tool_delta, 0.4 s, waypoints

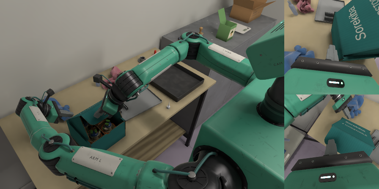R -146 621 555, -59 81 5, 8 0 100, 0. L -320 792 702, 65 64 42, 54 0 -84, 0. Base. Camera 906, 3 68 74, 100 -4 0

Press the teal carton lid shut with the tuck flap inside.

R499500500 L501501500 B500500500
